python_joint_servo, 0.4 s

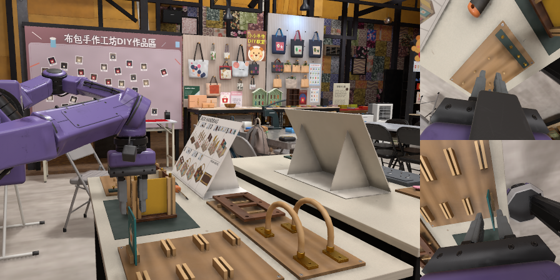R joints 126 101 59 137 -50 -121 -4, 333 -356 116, 0 0 -100, -99 11 0, 30. L joints 122 52 53 104 -47 -90 9, 503 254 118, 0 0 -100, -88 -48 0, 22. Torso joints 683. Base. Camera 143 -1082 363, 46 88 -14, 89 -46 0
right.servo_j([2.201, 1.770, 1.028, 2.398, -0.869, -2.117, -0.076])
right.gripper.move(0.030)
left.servo_j([2.138, 0.905, 0.921, 1.816, -0.818, -1.564, 0.156])
left.gripper.move(0.022)
torso.move(0.683)
base.move(0.000, 0.000, 0.000)

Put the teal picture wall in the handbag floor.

right.servo_j([2.162, 1.792, 0.908, 2.403, -1.076, -1.962, -0.162])
